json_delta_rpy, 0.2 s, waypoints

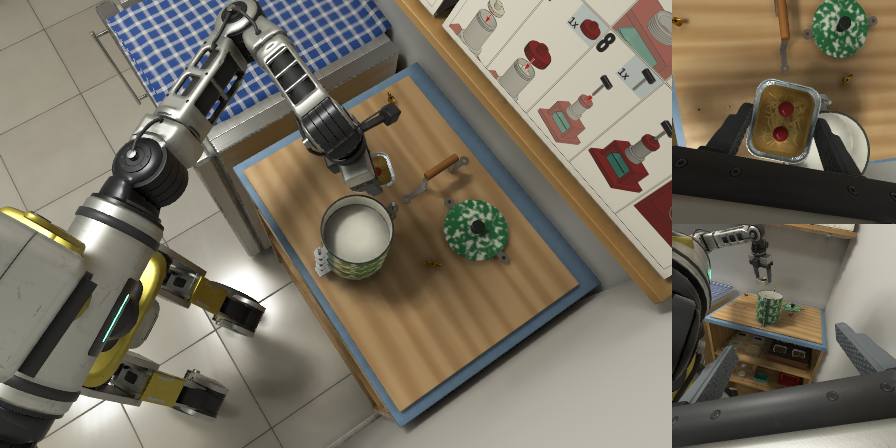R 179 -270 313, 41 90 -15, 87 -33 37, 110. L 359 400 214, 29 21 -94, 61 -80 1, 69. Base. Camera 451 22 1055, -12 30 -95, 93 38 0

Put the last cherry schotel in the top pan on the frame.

{"right": {"position": {"x": 0.2, "y": -0.2, "z": -0.1}}, "left": {"position": {"x": 5.3, "y": -51.5, "z": 5.1}, "rotation": {"roll": -0.3, "pitch": 1.0, "yaw": 11.0}, "grip": 0.57}}
